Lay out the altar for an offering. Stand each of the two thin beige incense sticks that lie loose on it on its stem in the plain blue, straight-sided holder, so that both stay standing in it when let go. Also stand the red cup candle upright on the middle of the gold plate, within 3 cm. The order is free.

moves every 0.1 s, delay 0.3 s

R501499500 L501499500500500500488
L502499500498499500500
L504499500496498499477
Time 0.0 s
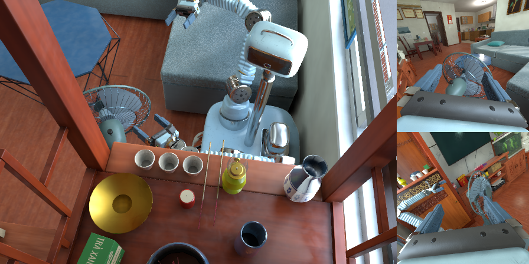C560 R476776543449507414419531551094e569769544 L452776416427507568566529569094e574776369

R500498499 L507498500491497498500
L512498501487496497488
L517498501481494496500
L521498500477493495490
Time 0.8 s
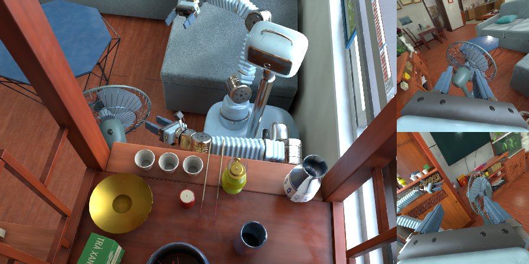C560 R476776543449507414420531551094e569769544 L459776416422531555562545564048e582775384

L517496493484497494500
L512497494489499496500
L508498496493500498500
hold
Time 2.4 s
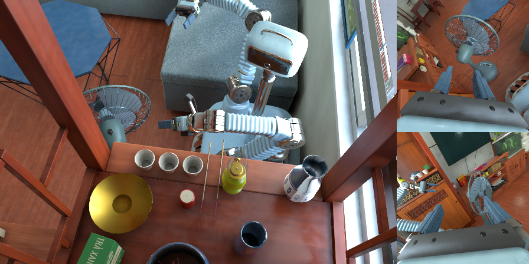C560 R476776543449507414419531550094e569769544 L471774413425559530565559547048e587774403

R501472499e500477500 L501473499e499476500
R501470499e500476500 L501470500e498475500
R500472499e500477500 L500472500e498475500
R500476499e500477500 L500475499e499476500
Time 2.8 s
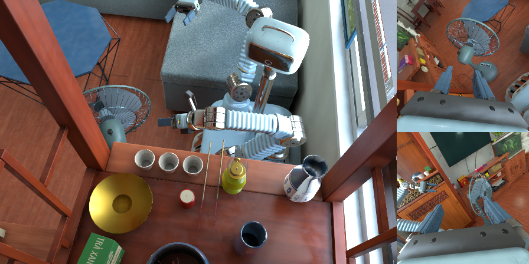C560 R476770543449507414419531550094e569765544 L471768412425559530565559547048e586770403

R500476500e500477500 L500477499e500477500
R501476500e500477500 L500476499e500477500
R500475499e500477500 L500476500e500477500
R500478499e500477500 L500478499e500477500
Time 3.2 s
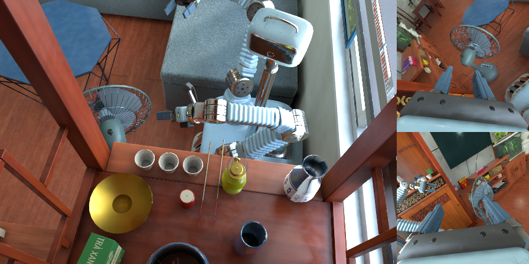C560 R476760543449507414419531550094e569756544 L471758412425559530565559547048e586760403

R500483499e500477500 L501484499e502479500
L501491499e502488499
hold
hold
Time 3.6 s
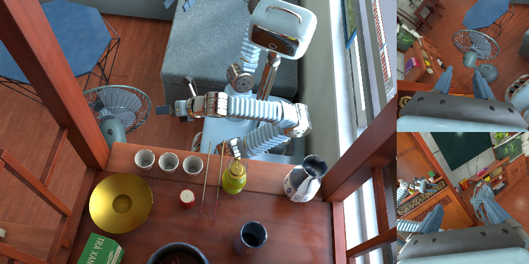C560 R476751543449507414419531550094e569747544 L471750412425559530565559547048e586751403

hold
L500499499
hold
L502499498499500499484
L506498496496500498500
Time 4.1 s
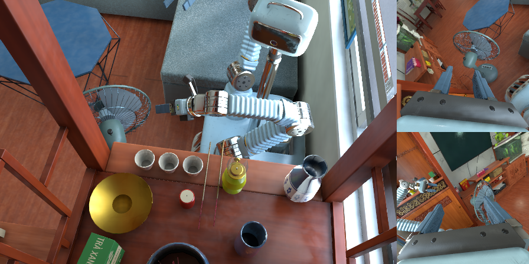C560 R476750543449507414419531550094e569744544 L471748413425559530565559547048e587748403

L511496491492499496490
L517494486487499494500
L525491480482500491500
L531489474477501489500
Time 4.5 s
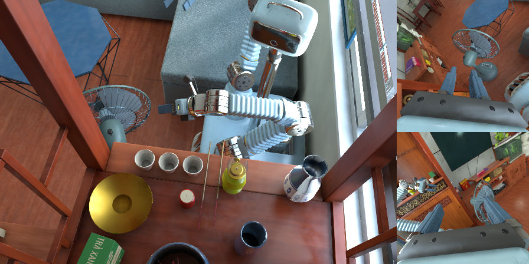C560 R476750543449507414419531550094e569744544 L472748412426561528566560545030e587748403

L536486468475501487500
L539484465474502486500
L541482462474503484500
L541481461474504484500
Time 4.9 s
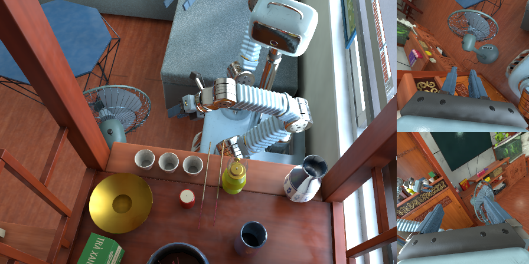C560 R476750543449507414419531550094e569744544 L482745404434575511574561530030e586748406

R500498499 L542479459475504483500
L542477459476504482500
L539478462478503482500
L535480467481503484500e489494501
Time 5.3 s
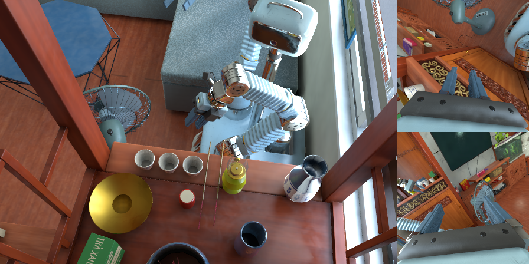C560 R476750543449507414419531550094e569744544 L498738390450586485586551506030e582746407

L528484474486503487500e492496506
L520488481490502491500e493497511
L511493488494501494500e495498510
L505496494
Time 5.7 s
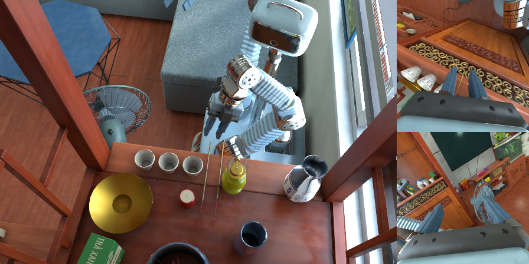C560 R476750543449507414419531550094e569744544 L513730376468588464595530491030e578743406

L502498498499500499500
hold
hold
hold
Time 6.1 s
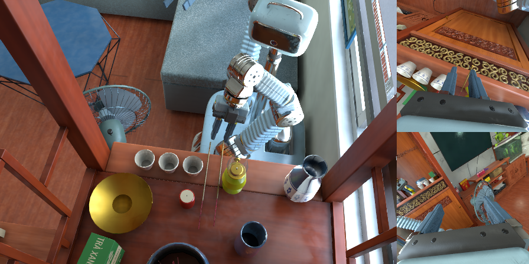C560 R476750543449507414419531550094e569744544 L517728373474587458597523487030e576742409

L497501498501500499496
L493503497503501497500e493496501
L490504495504501496500e488494502
L489504495505501496500e486494503
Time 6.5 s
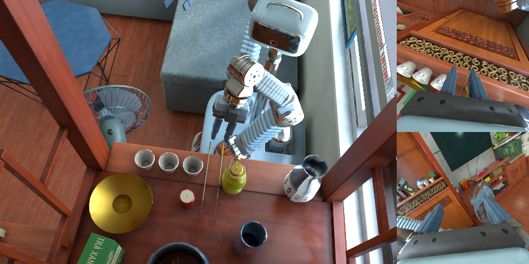C560 R476750543449507414419531550094e569744544 L517728373474587458597523487028e576742409

L490504495504501497500e487495503
L492504496504501497500e489496504
hold
hold
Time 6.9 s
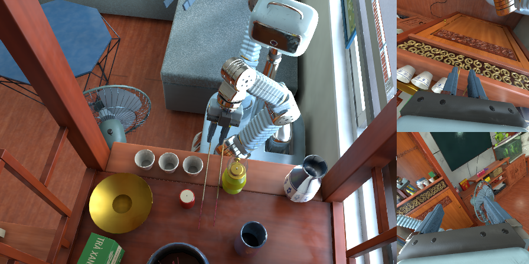C560 R476750543449507414420531551094e569744544 L514730371478590463597519487026e572740409

hold
L500499499
hold
hold
hold
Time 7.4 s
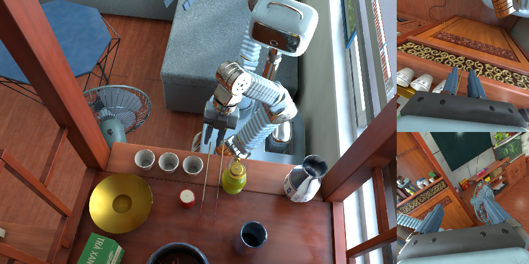C560 R476750543449507414419531550094e569744544 L512731371479592466598517487026e569739410

L499502499501500500500
L498507498502500500500
L497513496503501500500
L497516494504501500500
L497514494
L498510496502500500500
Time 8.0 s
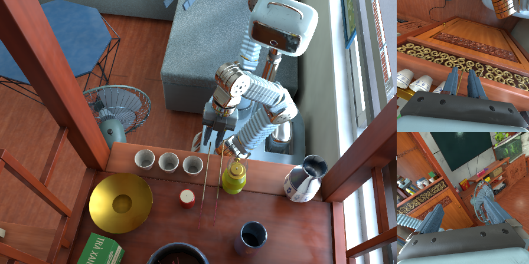C560 R476750543449507414419531550094e569744544 L511733370480592467598517487026e570739410

L499505498501500500500
L500501499501500500474
hold
hold
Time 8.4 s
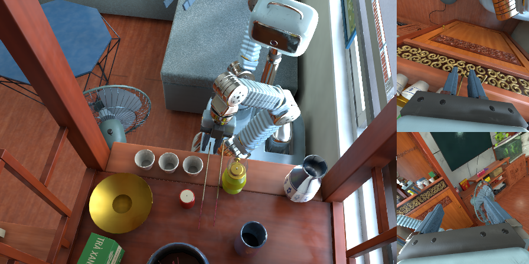C560 R476750543449507414419531550094e569744544 L510738369479593471598517487026e572740409

hold
hold
L500495499500500501500
L500490499500500503500
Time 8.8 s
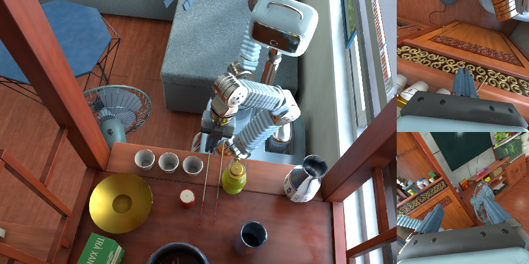C560 R476750543449507414419531550094e569744544 L510738369479594471598517487003e572740409

L500482499501500508500
L499475499502500513500
L498468499503500519500
L497463499504500524500
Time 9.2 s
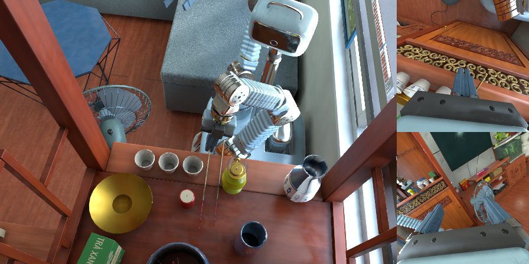C560 R476750543449507414419531550094e569744544 L510736369477593471597520487003e572740409

L496460500504499528500
L495459499505498530500
L494459499506498531500
L494458498507498532500
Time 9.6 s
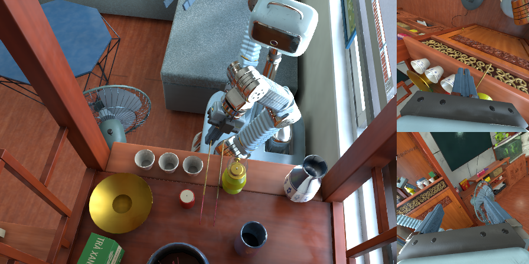C560 R476750543449507414419531550094e569744544 L509723369453585475588546488003e572740407

L497456498509497532500
L500454498511497531500
L504453496512496529500
L508453494514496529500
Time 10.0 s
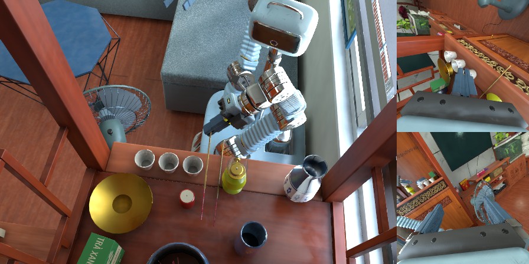C560 R476750543449507414419531550094e569744544 L507708368423561479563578496003e577743405

L514454491515495528500
L520454489517495528500
L524457486518494526500
L527458484519494526500
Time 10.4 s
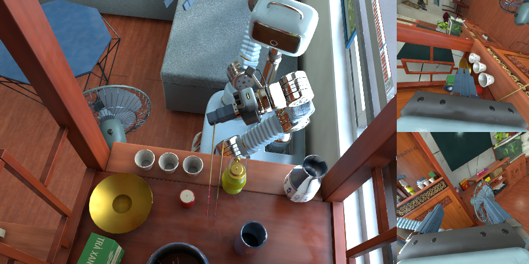C560 R476750543449507414419531550094e569744544 L508690367406530482528595513003e581745404

L530460480519493525500
L533462478519492525500
L534464476520490524500
L534465474521489523500
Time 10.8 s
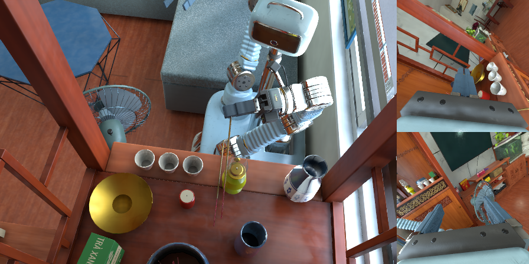C560 R476750543449507414419531550094e569744544 L518673362402501478493593537003e584746403

L532468473521488522500
L530472471520487521500
L528476471520485521500
L524479472519483520500
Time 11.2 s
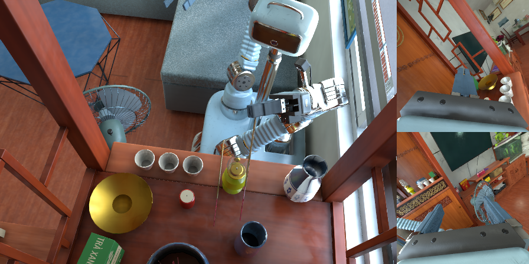C560 R476750543449507414419531550094e569744544 L531660353409479463461573556003e583746404

L519482475517483518500
L513486478514485515500
L509491484510488511500
L505494489506492507500
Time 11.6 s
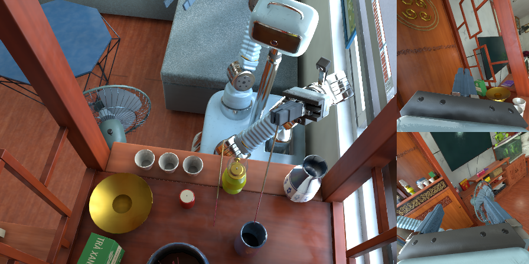C560 R476750543449507414419531551094e569744544 L542651343426469440433543560003e578743407

hold
hold
hold
hold
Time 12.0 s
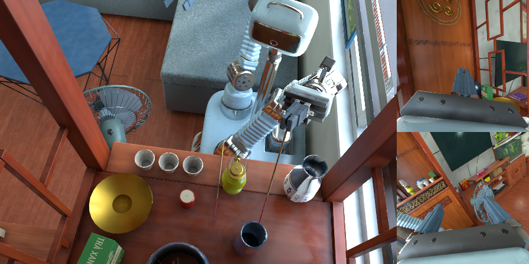C560 R476750543449507414420531551094e569744544 L545648337440468427420526554003e571740410

L499503496
L498508492501499500500
L496514487
L495520483502499501500
L494523476505499501500
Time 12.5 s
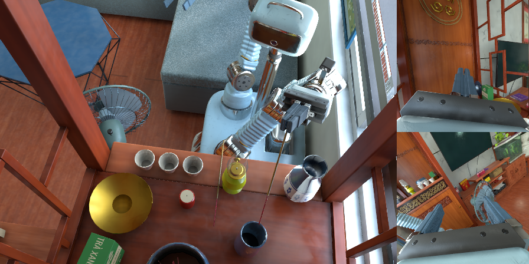C560 R476750543449507414419531550094e569744544 L545649336441468426420525554003e571740411

L493523470508498500500
L492520465512498499500
L491517464515498498500
L491516464517497497500
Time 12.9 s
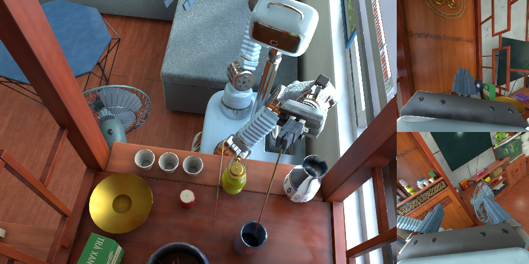C560 R476750543449507414419531550094e569744544 L543656329442470424419522554003e574742415

L491516465516496497500
L493516470514497498500
L494514476511497499500
L496510485508498499500
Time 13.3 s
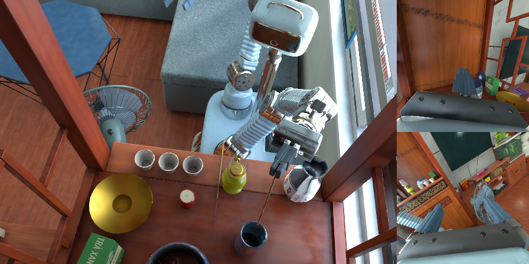C560 R476750543449507414419531550094e569744544 L540664316444488418417514555003e568739407

L498507491505499499517
L499503496
hold
L500499499
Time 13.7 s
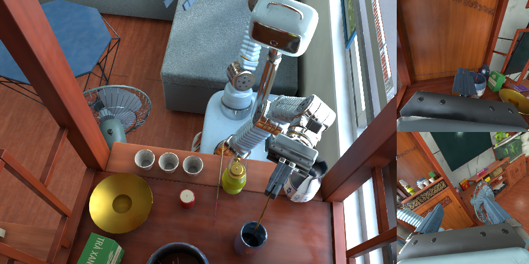C560 R476750543449507414419531550094e569744544 L538669307447500415416507553005e561737398

hold
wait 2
L503498504
L507497510
L513496520
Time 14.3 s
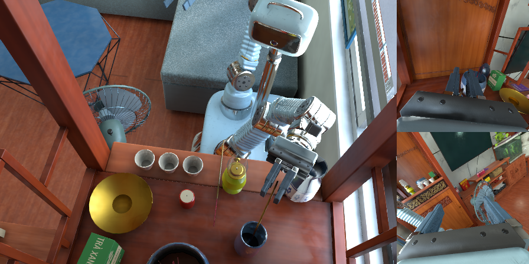C560 R476750543449507414419531550094e569744544 L538670307447501416416507553020e561737396

L517496527500499499500
L517498535502497498500
L513502539505496496500
L505507539509492494500
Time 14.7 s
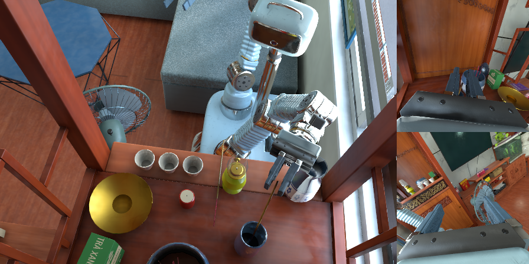C560 R476750543449507414419531551094e569744544 L541669312447501415416507553020e562737399

L496513536512489491505
L485520533516486488500
L480526533519484487503
L479533533521483487500
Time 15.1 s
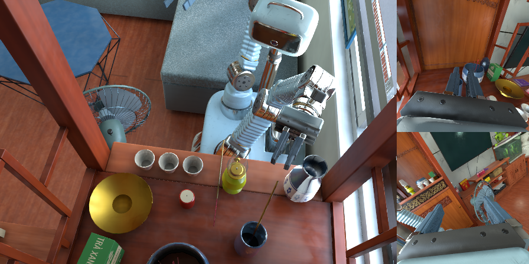C560 R476750543449507414420531551094e569744544 L545670327454510412412508547021e561737408

L481538535521483488500
L484542537521484489500
L485546538520486491500
L486549538520488492500
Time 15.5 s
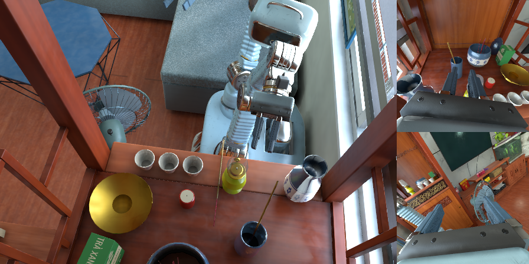C560 R476750543449507414420531551094e569744544 L537681341478539410405514529028e547734415

L487551539520489494503
R501498499 L485551538520491495500
L483549536520493497496
L482546530520495498500
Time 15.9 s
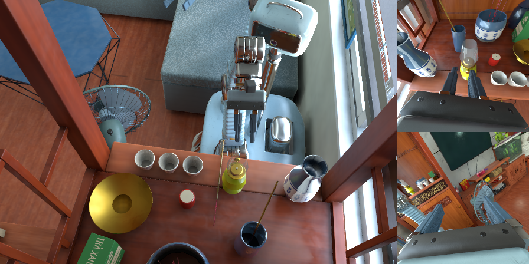C560 R476750543449507414420531551094e569744544 L531699356500562421403520515028e534736428

L483544524520497498500
L486537514518498498500e493505507
L490529507515498499500
L496519500511499499500
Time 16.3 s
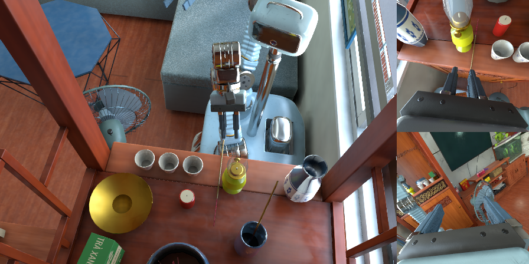C560 R476750543449507414420531551094e569744544 L524719369510580440403520511026e525742440

L499512496507499500500
L501505496504500500500
hold
hold
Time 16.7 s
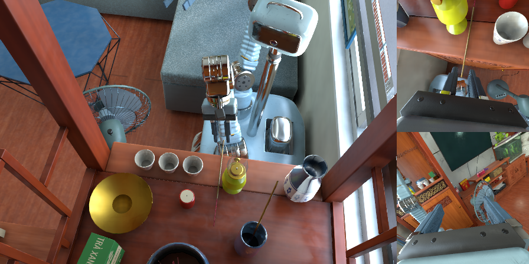C560 R476750543449507414420531550094e569744544 L520730372513589456403520513026e522743442

L501499499
hold
hold
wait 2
L501499498
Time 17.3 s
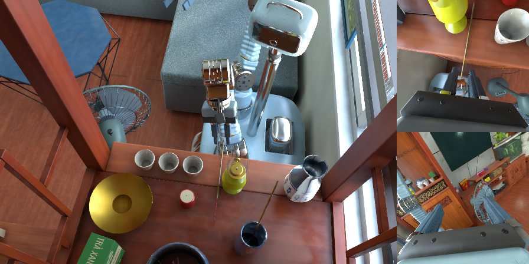C560 R476750543449507414419531550094e569744544 L520731371513590458403520513026e522743441

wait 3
L502503497501500500500
L503507496502500500500
L504512494503499500500
L504516492503499500500
L503515492503499500500
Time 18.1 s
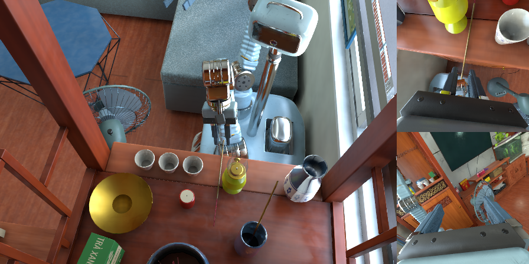C560 R476750543449507414419531550094e569744544 L521731371513590459403520513026e522743441

L502510494
L501504497501500500500
L501501498501500500474
hold
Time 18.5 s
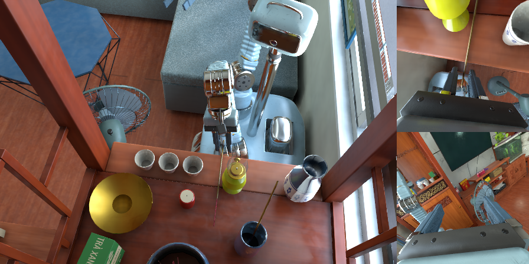C560 R476750543449507414419531550094e569744544 L522737369513592462403519513026e522743442

hold
hold
hold
L500496499500500498500
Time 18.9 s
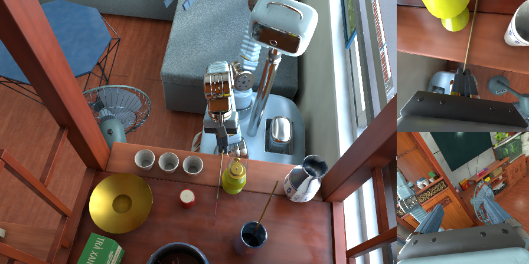C560 R476750543449507414419531550094e569744544 L522738368513592463403519513003e522743442

L500491499499500496500
L499485499498500491500
L499481499498500486500
L499476499498500480500
L500473499497500476500
